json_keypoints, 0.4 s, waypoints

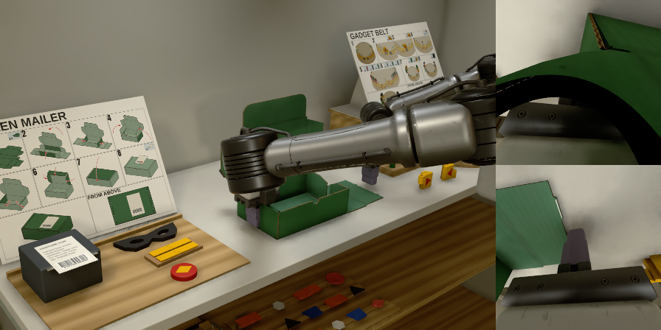R 563 -183 29, 0 0 -100, -3 -100 0, 0. L 579 206 21, 1 0 -100, -3 -100 0, 9. Base. Camera -373 1031 673, 71 -59 -38, -63 -77 2
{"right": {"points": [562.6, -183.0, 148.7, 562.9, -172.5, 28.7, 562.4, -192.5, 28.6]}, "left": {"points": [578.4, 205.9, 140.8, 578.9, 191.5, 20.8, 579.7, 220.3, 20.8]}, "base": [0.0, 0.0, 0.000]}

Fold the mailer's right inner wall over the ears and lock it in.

{"right": {"points": [560.9, -181.7, 132.7, 561.4, -171.3, 12.7, 560.8, -191.3, 12.6]}, "left": {"points": [578.1, 204.9, 132.8, 577.8, 192.2, 12.9, 578.2, 216.3, 12.7]}, "base": [-0.4, 0.0, 0.000]}
